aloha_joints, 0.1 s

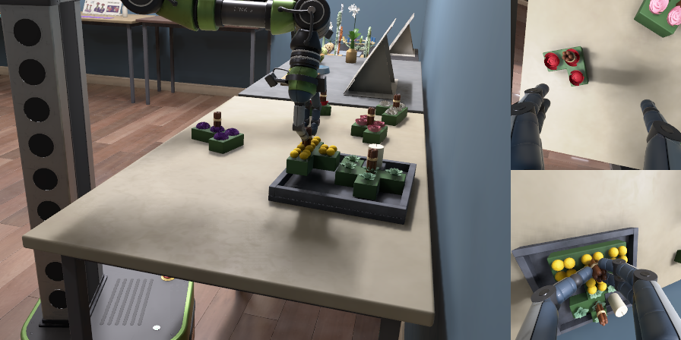R joints 11 11 78 -24 -93 -77, 524 -318 116, 14 24 -96, 40 87 28, 8, tips 0 -12 143, 12 12 145, -12 14 145. L joints 9 19 69 40 -94 74, 589 223 145, 9 -1 -100, -12 -99 0, 126, tips 0 75 145, 12 -74 147, -12 -74 147. Torso joints 816. Base. Camera 372 -1379 435, 4 93 -36, 100 -3 3
[0.152, 0.332, 1.209, 0.700, -1.646, 1.285, 1.00, 0.000, 0.075, 0.145, 0.012, -0.074, 0.147, -0.012, -0.074, 0.147, 0.200, 0.184, 1.366, -0.412, -1.623, -1.337, 0.07, 0.000, -0.012, 0.143, 0.012, 0.012, 0.145, -0.012, 0.014, 0.145, 0.816, 0.000, 0.000, 0.000]

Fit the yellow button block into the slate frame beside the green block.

[0.152, 0.332, 1.208, 0.700, -1.646, 1.285, 1.00, 0.000, 0.075, 0.145, 0.012, -0.074, 0.147, -0.012, -0.074, 0.147, 0.200, 0.188, 1.344, -0.411, -1.608, -1.330, 0.00, 0.000, 0.009, 0.132, 0.012, -0.006, 0.136, -0.012, -0.010, 0.133, 0.816, 0.000, 0.000, 0.000]
